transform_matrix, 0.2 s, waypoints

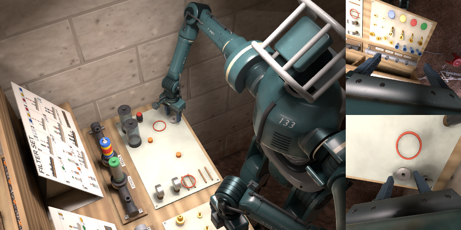R 211 -496 30, 0 0 -100, 35 -94 0, 52. L 406 199 413, 0 0 -100, 0 100 0, 110. Base. Camera 721 586 1530, -27 -57 -78, -88 48 -5
right matrix: 0.935 0.354 0.004 0.211 0.354 -0.935 0.001 -0.496 0.004 0.001 -1.000 0.030; gripper: 0.052
left matrix: -1.000 0.000 0.000 0.406 0.000 1.000 0.000 0.199 0.000 0.000 -1.000 0.413; gripper: 0.110
base: 0.000 0.000 0.000

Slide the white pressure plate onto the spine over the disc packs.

right matrix: 0.939 0.345 -0.003 0.212 0.345 -0.939 -0.003 -0.495 -0.004 0.001 -1.000 0.013
left matrix: -1.000 0.000 0.000 0.406 0.000 1.000 0.000 0.199 0.000 0.000 -1.000 0.414
